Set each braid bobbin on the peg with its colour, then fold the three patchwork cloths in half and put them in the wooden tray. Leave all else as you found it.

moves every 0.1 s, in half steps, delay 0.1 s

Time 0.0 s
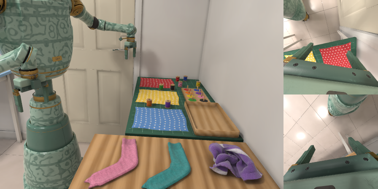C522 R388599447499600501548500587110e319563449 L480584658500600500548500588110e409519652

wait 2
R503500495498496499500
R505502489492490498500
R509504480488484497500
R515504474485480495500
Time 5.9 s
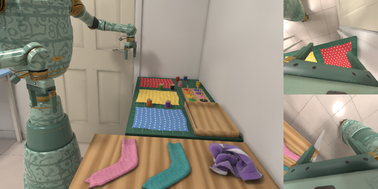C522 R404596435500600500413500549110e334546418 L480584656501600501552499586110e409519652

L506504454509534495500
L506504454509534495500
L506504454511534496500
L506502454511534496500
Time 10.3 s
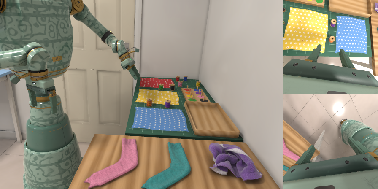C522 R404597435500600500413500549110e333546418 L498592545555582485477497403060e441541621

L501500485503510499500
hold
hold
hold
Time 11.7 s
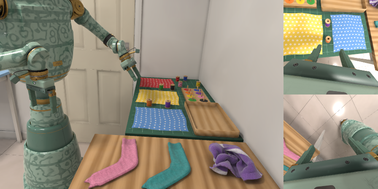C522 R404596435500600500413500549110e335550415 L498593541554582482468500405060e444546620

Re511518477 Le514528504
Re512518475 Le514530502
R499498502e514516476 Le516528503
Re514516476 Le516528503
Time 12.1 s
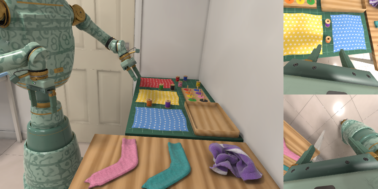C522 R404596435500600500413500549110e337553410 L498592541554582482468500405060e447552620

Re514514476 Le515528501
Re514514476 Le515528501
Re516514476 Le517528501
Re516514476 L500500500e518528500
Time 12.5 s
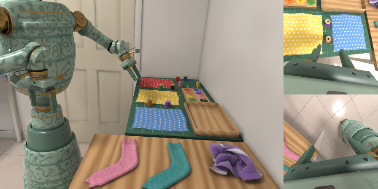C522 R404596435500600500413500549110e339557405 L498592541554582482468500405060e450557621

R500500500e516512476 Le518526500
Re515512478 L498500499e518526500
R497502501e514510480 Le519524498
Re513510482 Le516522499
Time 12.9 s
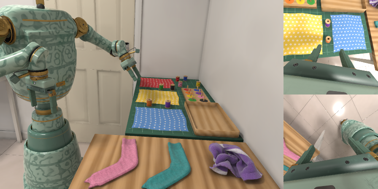C522 R404596435500600500413500549110e343559401 L498592541554582481468500405060e454563621

Re511508485 L500500500e514518498
R500500500e510506489 Le512512499
Re508504493
R500502500 L500502500
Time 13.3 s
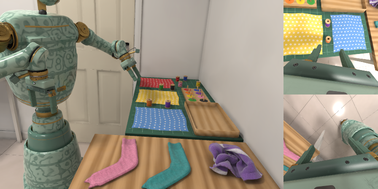C522 R404596435500600500413500549110e345561398 L498592541554582482468500405060e457567620

hold
hold
hold
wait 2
B502501503
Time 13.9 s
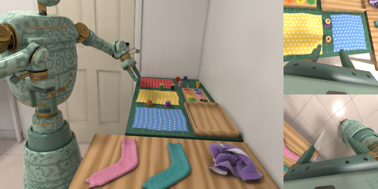C522 R404597435500600500413500549110e345561397 L498593541554582482468500405060e458567620

B506503507
B510505512
R502500501 L502502501 B513507517
B516508522
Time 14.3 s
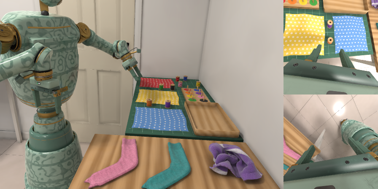C522 R409597436500600500411500547110e350561397 L501593544555582483470500405060e459567622

B520510526
B523511529
B525513532
B527514535
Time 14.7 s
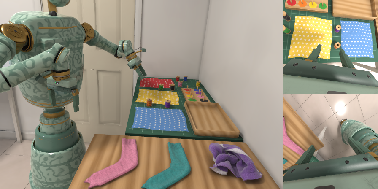C522 R426597440500600500408500539110e369561396 L509593555556582487478500403060e461567628

B528515537
B529516539
B530516540
B531516540
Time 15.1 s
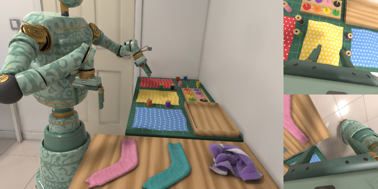C522 R449597448500600500404500529110e396561398 L519593571557582493489500401060e463567639

B531516539
B530516538
B528515537
B526514535
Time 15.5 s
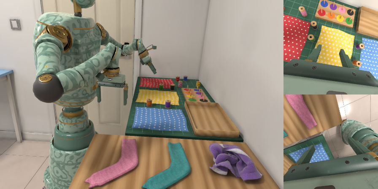C522 R473597459500600500402500518110e426561403 L528593590557582500500500400060e464567650

L497498500 B524512532
B522511528
B519510524
B515508520
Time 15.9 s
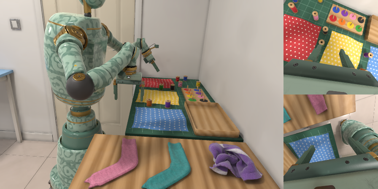C522 R490597469500600500400500509110e450561410 L533593604557582505509500400060e464567659

B512506516
B508504511
B505502506
hold
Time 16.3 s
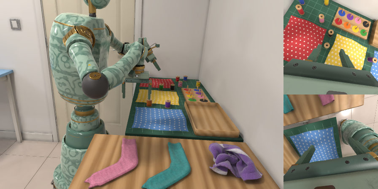C522 R497597475500600500400500505110e461561414 L535593612557582507513500401060e464567664

hold
hold
hold
hold
B501500500
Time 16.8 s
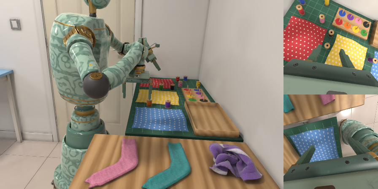C522 R498597475500600500400500505110e462561415 L535593612557582508513500401060e464567664

B505501500
B510502500
B515504499
B520505499
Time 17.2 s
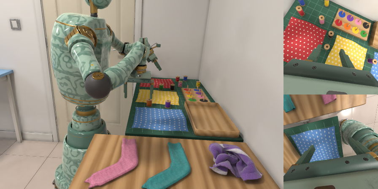C522 R500597475500600500400500505110e464561415 L538593612557582508513500401060e466567665

B524506499
B527506500
B528506499
B528507499
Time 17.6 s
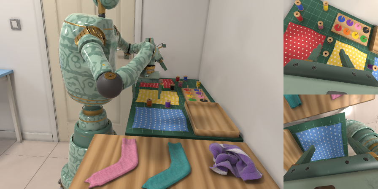C522 R511597477500600500400500505110e474561417 L549593614557582507513500401060e476567667

B528507499
B526506500
B524505499
B521505499
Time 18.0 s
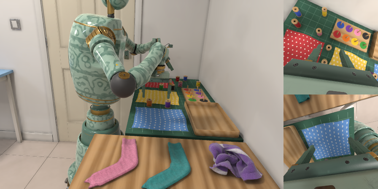C522 R522597479500600500400500505110e485561419 L560593616557582507513500401060e488567669

B517504499
B512503500
hold
hold
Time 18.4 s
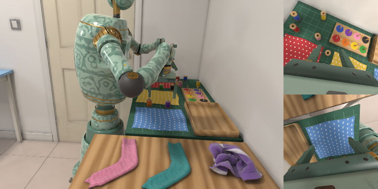C522 R528597480500600500400500505110e492561420 L567593617556582507513500401060e495567670

hold
hold
hold
E497500
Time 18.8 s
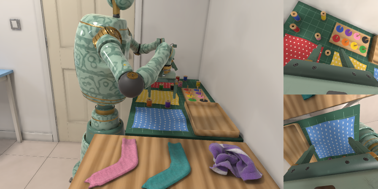C522 R528597480500600500400500505110e492561420 L567593617557582507513500401060e496567670

E480498
E451495
E416492
E387490
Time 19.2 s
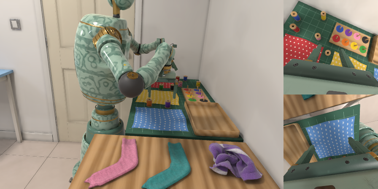C522 R528597480500600500400500505110e492561420 L567593617557582507513500401060e496567670

E371488
E371488
E388490
E419493
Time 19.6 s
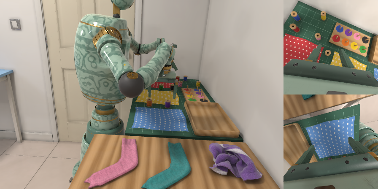C522 R528597480500600500400500505110e492561420 L567593617557582507513500401060e496567670

hold
hold
hold
hold
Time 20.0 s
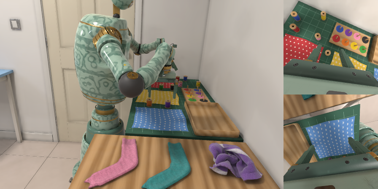C522 R528597480500600500400500505110e492561420 L567593617557582507513500401060e496567670

hold
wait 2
L500514500
L500530500
L502554500
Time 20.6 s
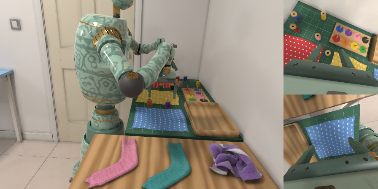C522 R528597480500600500400500505110e492561420 L567594617557582507513500401060e495568670

L504570500
L504580500
L502578500
L500562500
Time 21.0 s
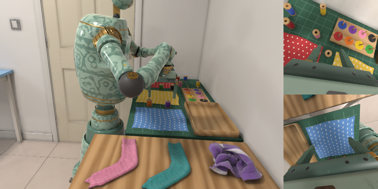C522 R528597480500600500400500505110e492561420 L568607617556582507513500401060e491573668

L500542500
L500520498
hold
hold
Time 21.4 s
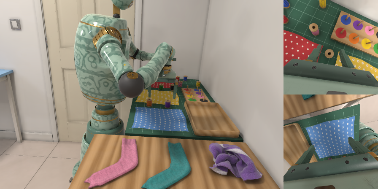C522 R528597480500600500400500505110e492561420 L568617617557582507513500401060e489576667

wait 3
L500498502
hold
L498498500
hold
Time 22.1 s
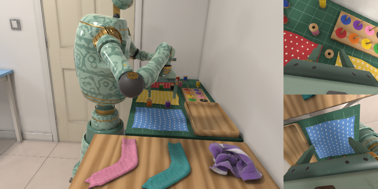C522 R528597480500600500400500505110e492561420 L568617617557582507513500401060e489576667

hold
L500508500
L500518500
L500530500
L498540500
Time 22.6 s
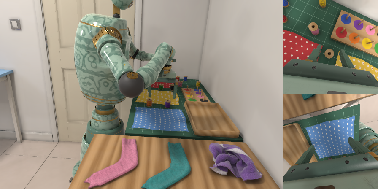C522 R528597480500600500400500505110e492561420 L568619617557582507513500401060e489576667

L498544500
L498542500e486518491
L498534500
L498524500
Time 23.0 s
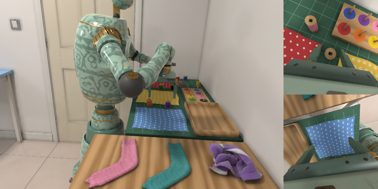C522 R528597480500600500400500505110e492561420 L568628617557582507513500401060e487579665

L500510500500500498500
hold
hold
L498500500500500500497
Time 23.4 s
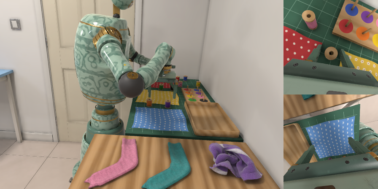C522 R528597480500600500400500505110e492561420 L568631617557582507513500401060e486581665

hold
L500500500500500500497
hold
L500498500500500500497
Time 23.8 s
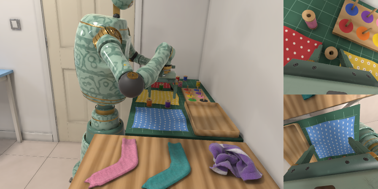C522 R528597480500600500400500505110e492561420 L568631617557582507513500401054e486581665

hold
L500498500500500500497
hold
L498500500500500500497
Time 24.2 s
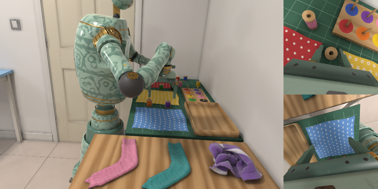C522 R528597480500600500400500505110e492561420 L568631617557582507513500401048e486581665

hold
L500500500500500500497
hold
L500498500500500500497
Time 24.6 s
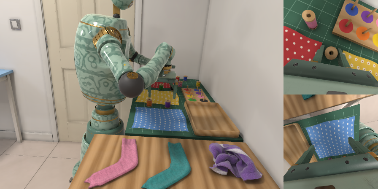C522 R528597480500600500400500505110e492561420 L568631617557582507513500401042e486581665

hold
L498498500500500500497
hold
L500500500500500500497
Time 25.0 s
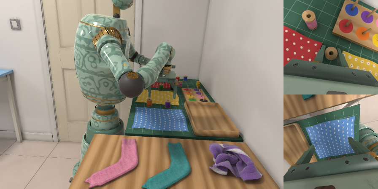C522 R528597480500600500400500505110e492561420 L568631617557582507513500401036e486581665

hold
L500500500500500500497
hold
hold
L498500500500500500497
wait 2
L500488500
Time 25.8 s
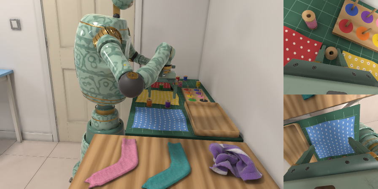C522 R528597480500600500400500505110e492561420 L568631617557582507513500401033e486581665

L500476502
L500456502
L500442500
L502428496
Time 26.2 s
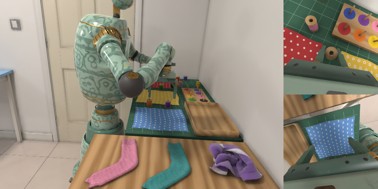C522 R528597480500600500400500505110e492561420 L568625617557582507513500401033e487579666

L506428490
L519440477500504500500
L532460460500508500500
L543480442500512500500
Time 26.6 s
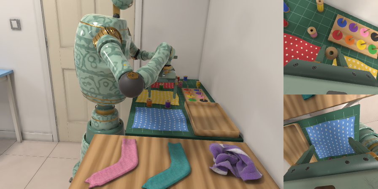C522 R528597480500600500400500505110e492561420 L570611613557582506511500401033e492576666

L549494432500514500500
L554498427500514500500
L556498427500514500500
L554498427500514500500e549518434
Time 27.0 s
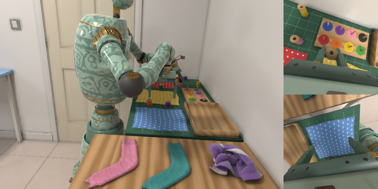C522 R528597480500600500400500505110e492561420 L581610599557582501501500400033e503581655

L554500427498514498500
L554500427498514498500
L554500427500514498500
L554500427500514500500
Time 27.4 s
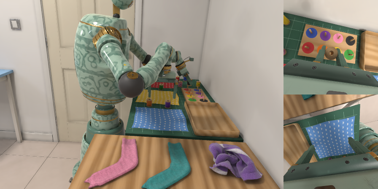C522 R528597480500600500400500505110e492561420 L593610584557582495491500400033e514584641

L554500427500514500500
L554502427498514498500
L552506430498512498500
L543512440498508500500
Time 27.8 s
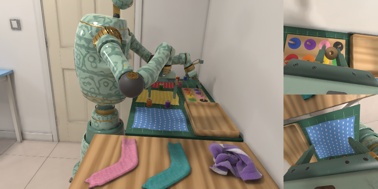C522 R528597480500600500400500505110e492561420 L604611568556582489481500402033e524581628

L537516450500504498500
L524516465500502498500
L515514479
L506510490
